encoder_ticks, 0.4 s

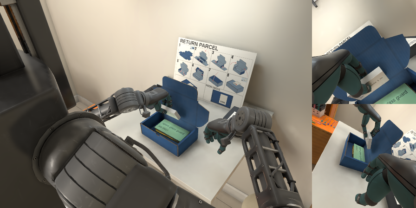R joints 25 56 -34 112 82 -62 -35, 474 -205 938, 3 6 -100, 38 92 6, 41, tips 15 19 124, 21 75 126, 4 75 126, -13 75 122. L joints 11 17 -42 122 -21 -70 43, 516 46 965, 44 -4 -90, -89 8 -44, 10, tips 16 -31 124, 21 -56 126, 5 -56 125, -13 -54 122. Torso joints 393. Base. Camera -42 -448 1525, 58 57 -58, 66 -74 -8
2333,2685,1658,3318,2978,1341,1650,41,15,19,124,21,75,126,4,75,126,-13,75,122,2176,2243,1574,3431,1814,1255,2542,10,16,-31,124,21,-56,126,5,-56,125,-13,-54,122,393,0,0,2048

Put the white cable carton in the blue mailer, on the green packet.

2334,2685,1658,3317,2979,1341,1649,42,15,18,124,21,75,126,4,74,126,-13,75,122,2101,2239,1537,3321,1556,1465,2725,0,16,-53,117,20,-40,119,4,-52,123,-13,-51,121,393,0,0,2048
